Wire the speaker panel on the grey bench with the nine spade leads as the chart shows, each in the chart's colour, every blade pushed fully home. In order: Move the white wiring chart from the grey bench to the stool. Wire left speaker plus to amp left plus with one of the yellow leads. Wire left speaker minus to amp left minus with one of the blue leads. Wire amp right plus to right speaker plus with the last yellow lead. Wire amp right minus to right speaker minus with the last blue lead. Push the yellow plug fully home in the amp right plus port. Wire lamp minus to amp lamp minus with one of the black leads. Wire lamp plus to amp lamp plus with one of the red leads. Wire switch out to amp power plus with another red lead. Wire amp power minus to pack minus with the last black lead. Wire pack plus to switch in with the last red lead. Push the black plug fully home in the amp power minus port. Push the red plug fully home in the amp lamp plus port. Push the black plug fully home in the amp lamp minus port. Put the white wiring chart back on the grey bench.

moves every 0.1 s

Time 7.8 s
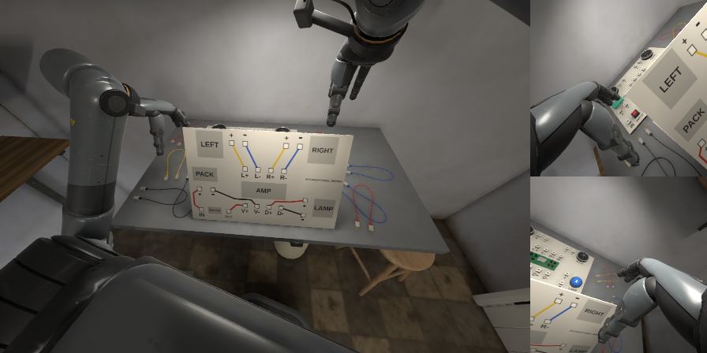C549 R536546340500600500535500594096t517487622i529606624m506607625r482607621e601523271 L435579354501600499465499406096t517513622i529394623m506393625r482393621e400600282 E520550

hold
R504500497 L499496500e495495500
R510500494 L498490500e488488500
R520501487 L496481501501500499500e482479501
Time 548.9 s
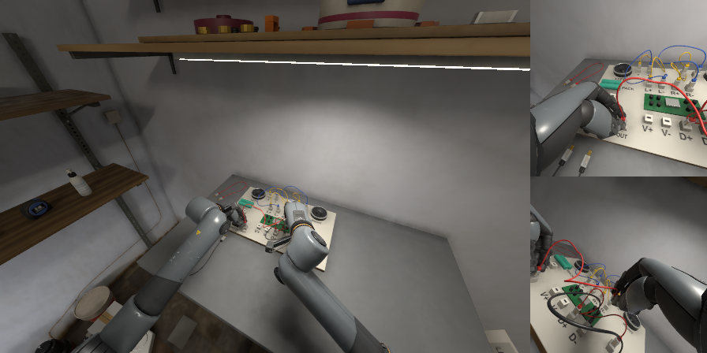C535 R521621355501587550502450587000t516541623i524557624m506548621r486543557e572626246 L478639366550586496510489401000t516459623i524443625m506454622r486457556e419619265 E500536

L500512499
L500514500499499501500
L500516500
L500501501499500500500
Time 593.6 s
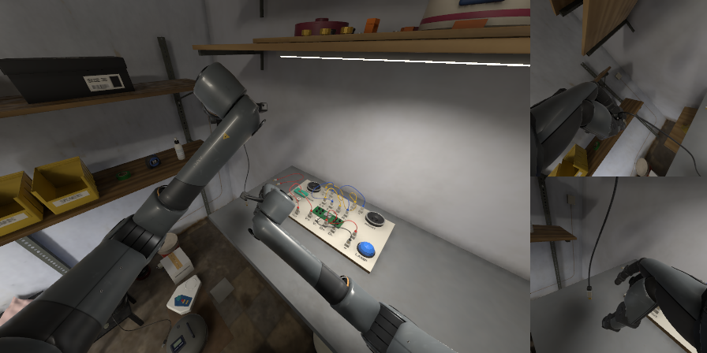C535 R495619373466590527534485593042t517504624i527581625m506544575r487540567e562615278 L469550380485593535525538411000t515460623i524445626m506452621r486457557e432581306 E500536

R484497506486507493500t500510500i499488500e485471538 Lt505477490i498519493
R481498503491504495500t500510500i500495500e486476528 Lt505476490m500505498
R481500500495502497500t499510500i499494500e491481519 Lm500505497
R482501499498501499500t500508500e496485513
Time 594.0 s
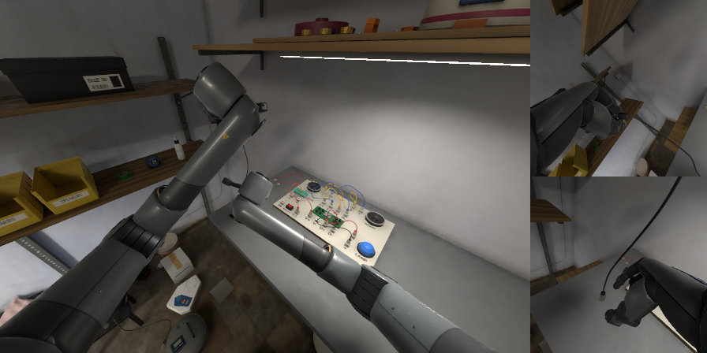C535 R488618374475596515541496591025t517516624i526572625m506544575r487540567e556604291 L469550380485593535525538411000t514460623i524445626m506452622r486457557e432581306 E500536

R487502498t500501500i500498500e499490509
R492501499t500502500i499494499m500500499r500500499e500494506
Ri500499500m500500501r500500501e501497503
Rm500500501r500500501
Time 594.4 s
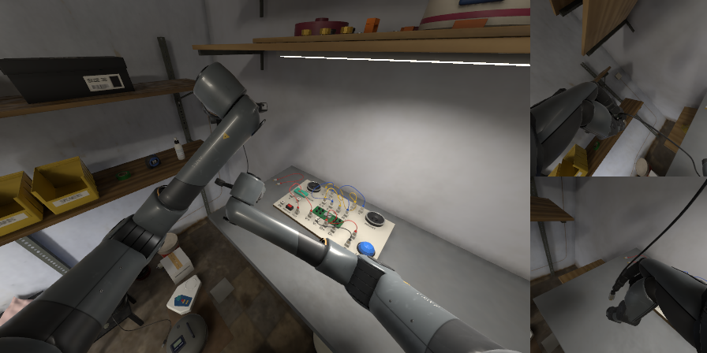C535 R484619374475596515541497591020t517519624i525567625m506544574r487540566e556601294 L469550380485593535525538411000t514460623i524445626m506452621r486457557e432580306 E500536

Rt500505499i500498499m500500499r500500499
Rt500504500i500501500m500500499r500500499
hold
Rm500500501r500500501
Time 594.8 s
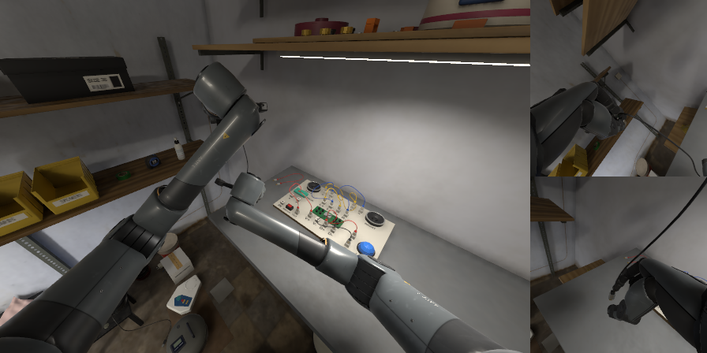C535 R484619374475596515541497591015t517524623i525567625m506544574r487540566e556601294 L469550380485593535525538411000t514460623i524445626m506452621r486457557e432580306 E500536

R499500500
R498500502
R497501505
hold
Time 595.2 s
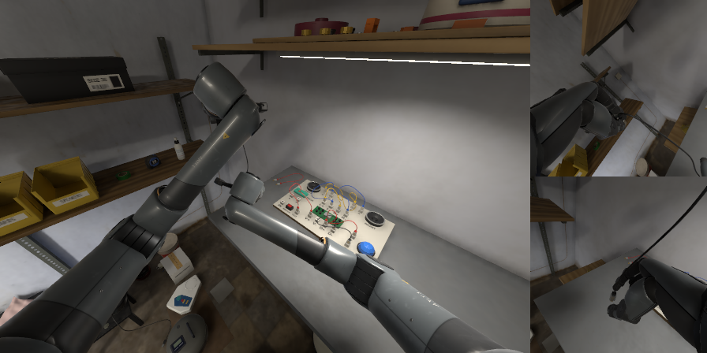C535 R483619375475596515541497591016t517524624i525568625m506544575r487540567e555600294 L469550380485593535525538411000t514460623i524445626m506452621r486457557e432580306 E500536

R499500501
hold
hold
Rt500504500i500497500
Rt500506500i500495500
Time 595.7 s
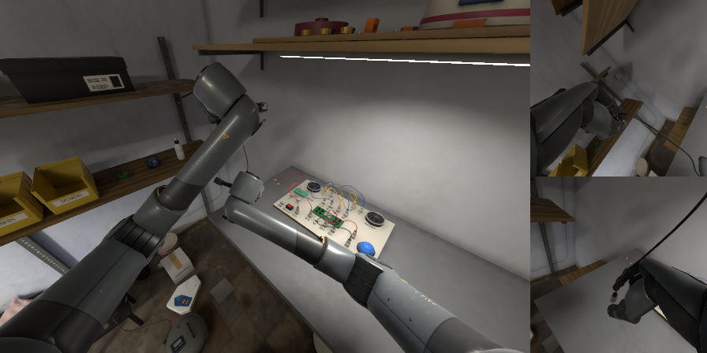C535 R482619375475596515541497591014t517525624i525568625m506544575r487540567e555600295 L469550380485593535525538411000t514460623i524445626m506452621r486457557e432580306 E500536

Ri500495500
Rt500505500i500494500
Rt500505500i500494500
Rt500505500i500494500
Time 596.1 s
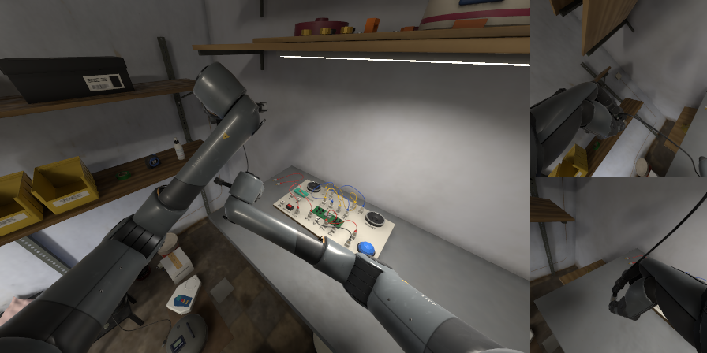C535 R482619375475596515541497591004t517532624i525560625m506544575r487540567e555600294 L469550380485593535525538411000t514460623i524445626m506452621r486457557e432580306 E500536

R500500500t500505500i500494500
Rt500505500i500494500
Rt500505500i500494500
Rt500504499i499495498
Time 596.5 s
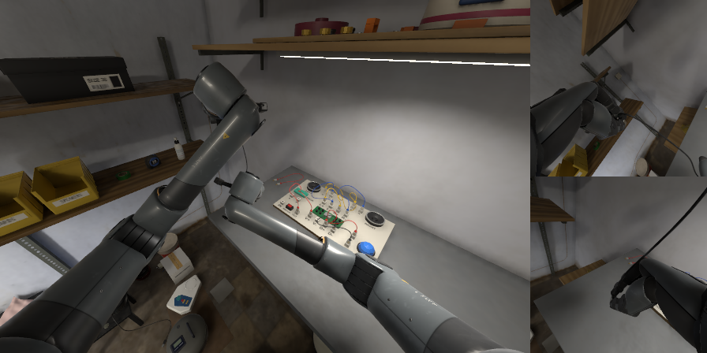C535 R483619375475596515541497591000t517536624i524555626m506544575r487540567e555600294 L469550380485593535525538411000t514460623i524445626m506452621r486457557e432580306 E500536

Rt501511496i499489495m500500497r500500498
Rt503517493i499483491r500500497
Rt504519492i499483491m500500497r500500497
Ri498482492m500500497r500500497
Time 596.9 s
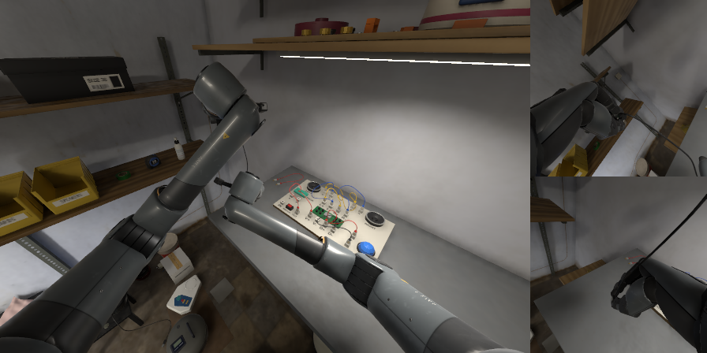C535 R482619375475596515541497591000t515538623i524553624m506544572r487540564e555600294 L469550380485593535525538411000t514460623i524445626m506452621r486457557e432580306 E500536

Rm500500497r500500497
Rm500500497r500500497
Rt506517494m500500497r500500497
R501499500
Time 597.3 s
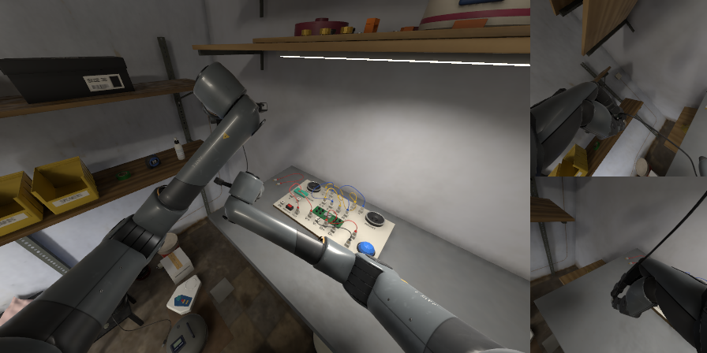C535 R482619375475596515541497591000t514538623i524553625m506544568r487540560e555600294 L469550380485593535525538411000t514460623i524445626m506452621r486457557e432580306 E500536

R505496498500503501500t507518494m500500497r500501497 L498501500500503500500e493501498
R510492495500506501500 L495502501501507499500
R517486492500510502500m500500497 L491504502502512499500
R523480489500514503500r500501499 L488506502502516499500
